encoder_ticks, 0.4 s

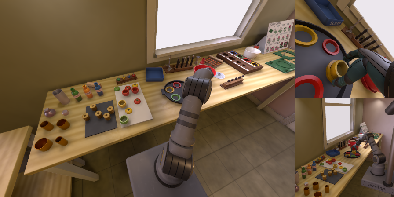R joints 39 42 -17 77 52 41 -69, 479 -385 40, 0 0 -100, 97 -22 0, 65, tips 12 0 105, 20 78 106, 5 78 105. Torso joints 494. Base. Camera 12 129 613, 61 -24 -76, -36 -93 0
2488,2523,1856,2925,2636,2520,1259,65,12,0,105,20,78,106,5,78,105,494,0,0,2048

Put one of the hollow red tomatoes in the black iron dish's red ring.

2404,2415,1851,3005,2583,2524,1309,66,12,0,105,20,78,106,5,78,105,494,0,0,2048
